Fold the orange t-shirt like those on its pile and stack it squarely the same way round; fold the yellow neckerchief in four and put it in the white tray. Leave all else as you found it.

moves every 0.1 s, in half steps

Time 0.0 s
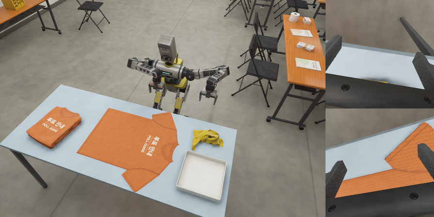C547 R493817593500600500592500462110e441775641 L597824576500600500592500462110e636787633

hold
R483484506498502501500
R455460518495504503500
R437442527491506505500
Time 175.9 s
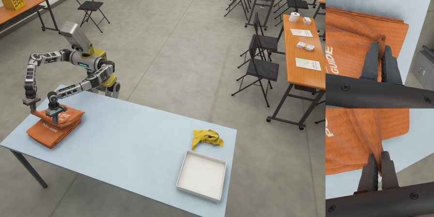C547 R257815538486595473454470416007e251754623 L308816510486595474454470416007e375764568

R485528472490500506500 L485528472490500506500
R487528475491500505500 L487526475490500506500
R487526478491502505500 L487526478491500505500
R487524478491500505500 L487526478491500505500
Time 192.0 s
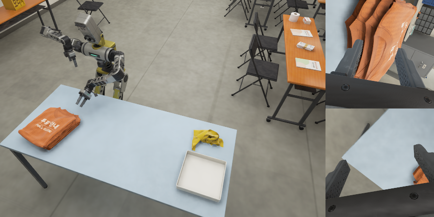C547 R312782650500600500565500424099e255732694 L330830572457546422478411459064e415774602

L528426492521500488500
R500500496500498500500 L528430488521498488507
R496500470498488501500 L524438467523496488500
R491500442497476502500 L521446443526492489506
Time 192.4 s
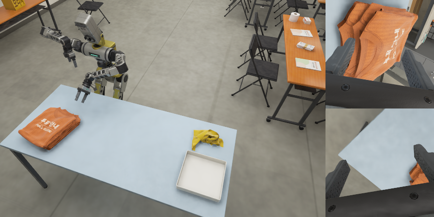C547 R311781646500600499569500428099e256733692 L336816567463562430471421445079e424760606

R489502427497468502500 L522450428526490489500
R488500426497468502500e516512457 L520450429526492489507
R489500427498468504500e520510460 L520448429525492487500
R489500427497470502500e520512460 L520450429525492487506
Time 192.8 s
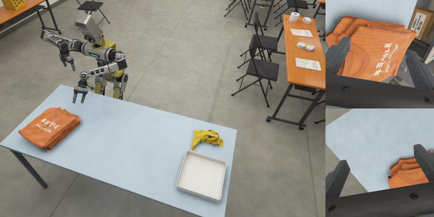C547 R309781630498600497584500447099e259735683 L340805552474577442470436430092e423753609

R489500427497470502500 L521452431526490489500
R487500428495470503500 L520450432526490489507
R490500434495470503500 L518454437523492488500
R491500440497474502500 L517458443520494490500
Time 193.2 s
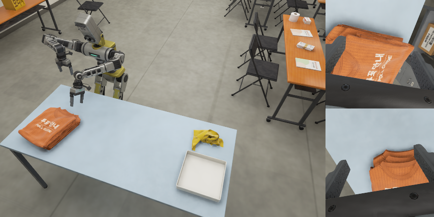C547 R307781615498600495594500466099e263739675 L344795538483588456470453417099e412753607

R494500455498480501500 L513468457515494493500
R496500479498490501500 L508482479507496496500
hold
hold
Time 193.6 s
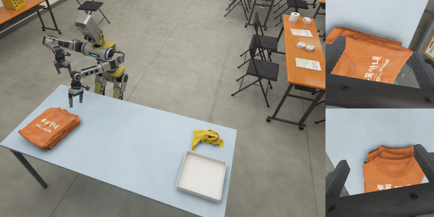C547 R306781611498600494596500473099e266741671 L346791534486591460470458414099e403753607

R500500500
hold
L501500497500500500500
R499500498
L499500498
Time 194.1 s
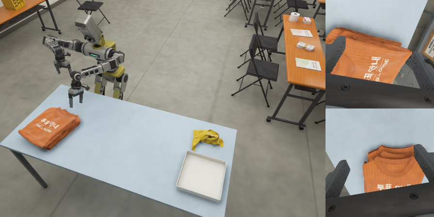C547 R306781611498600493596500472099e265741671 L346791534486591460470458414099e403753607

hold
hold
B501500500
B508500500
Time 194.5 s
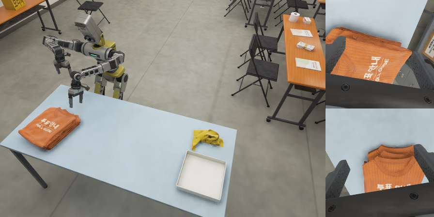C547 R306781610498600493596500472099e265741671 L346791533486591460470458414099e403753607

B521500500
B536500500
B549500499
B556500499
